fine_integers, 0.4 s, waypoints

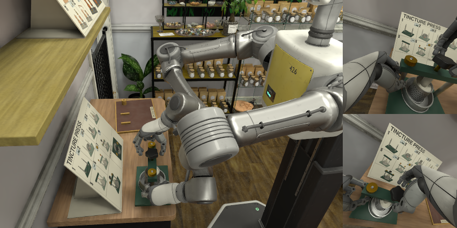R 563 -30 945, 0 1 -100, 95 -30 -1, 61, tips 12 12 134, 26 89 135, 7 89 135, -10 43 71. L 567 52 845, 20 -74 -64, -97 -26 0, 9, tips 16 -36 134, 27 -61 136, 7 -62 135, -11 -46 60. Base. Camera 611 691 1600, -14 -82 -56, -99 15 2
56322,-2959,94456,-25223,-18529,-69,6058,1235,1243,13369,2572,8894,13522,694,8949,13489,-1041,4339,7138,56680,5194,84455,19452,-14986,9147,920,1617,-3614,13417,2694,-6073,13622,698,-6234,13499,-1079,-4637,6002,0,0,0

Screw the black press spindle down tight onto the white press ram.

56325,-2972,94451,-25222,-18528,-68,6041,1238,1186,13349,2569,8915,13523,692,8978,13491,-1036,4324,7110,56692,5170,84432,19441,-14981,9159,1551,1603,-3202,13381,2650,-6581,13584,694,-6732,13468,-1076,-4583,6027,2,-2,-1
